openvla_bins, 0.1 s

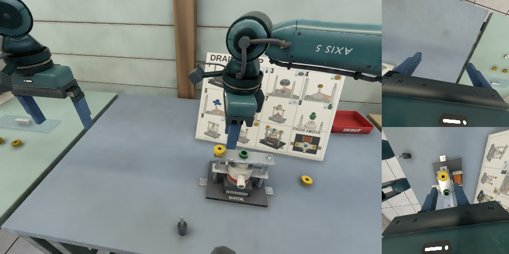R 89 21 420, -1 77 63, 9 -63 77, 39. L -288 -15 420, 0 77 63, -99 -10 12, 110. Base. Head 9 39. Camera 1268, 0 -77 -63

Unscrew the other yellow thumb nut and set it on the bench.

124 133 132 128 132 131 91 128 128 128 128 128 128 255 128 128 128 128 128
